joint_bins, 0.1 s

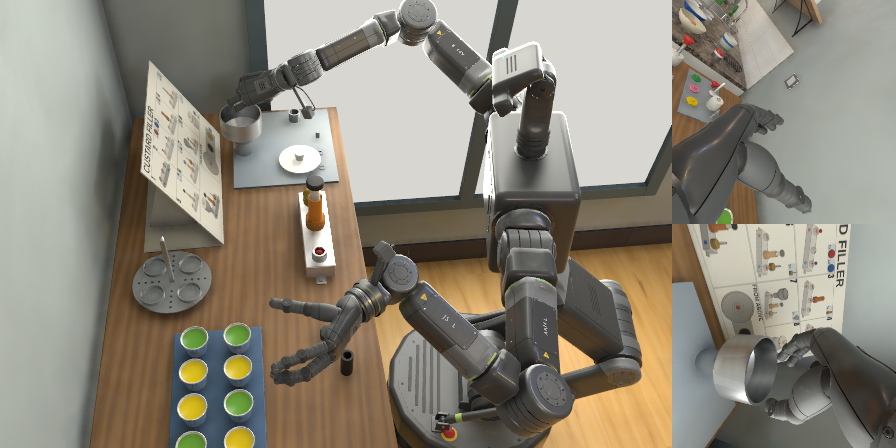R joints 125 36 -123 82 64 -48 15, 693 -282 179, 38 -56 -74, 85 53 3, 53, tips 15 13 124, 24 80 125, 6 81 125, -10 40 66, -22 40 59. L joints 3 91 29 119 18 -81 159, 476 559 399, 98 19 2, 19 -98 3, 96, tips 15 12 123, 21 -106 124, 4 -106 125, -13 -107 122, -28 -104 102. Torso joints 227. Base. Camera 342 1149 1302, 6 -68 -73, -99 -10 1

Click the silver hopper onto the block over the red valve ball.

125 125 129 120 133 132 117 141 128 128 128 128 128 128 128 128 128 128 128 128 128 128 128 128 128 128 128 128 128 128 255 128 128 128 128 128 128 128 128 128 128 128 128 128 128 128 128 128 128 128
